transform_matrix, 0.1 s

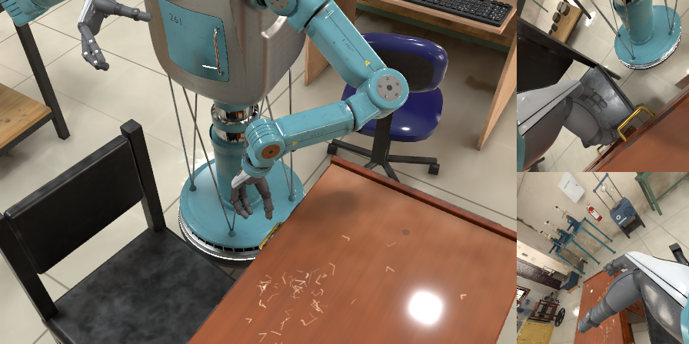R 455 117 539, 12 98 -14, 93 -16 -33, 96, tips 15 -12 123, 21 106 124, 4 106 125. L 370 337 95, 18 41 -89, 0 91 42, 48, tips 15 -15 124, 21 -78 125, 4 -78 125. Camera 1043 832 1110, -56 -40 -72, -56 83 -3
right matrix: 0.347 0.930 0.117 0.455 0.094 -0.159 0.983 0.117 0.933 -0.330 -0.143 0.539; gripper: 0.096; thumb: 0.015 -0.012 0.123; index: 0.021 0.106 0.124; middle: 0.004 0.106 0.125
left matrix: -0.983 -0.002 0.182 0.370 0.074 0.907 0.414 0.337 -0.166 0.421 -0.892 0.095; gripper: 0.048; thumb: 0.015 -0.015 0.124; index: 0.021 -0.078 0.125; middle: 0.004 -0.078 0.125

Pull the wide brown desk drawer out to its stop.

left matrix: -0.984 -0.002 0.181 0.360 0.074 0.907 0.414 0.344 -0.165 0.420 -0.892 0.069; gripper: 0.039; thumb: 0.015 -0.020 0.124; index: 0.021 -0.073 0.125; middle: 0.004 -0.074 0.125
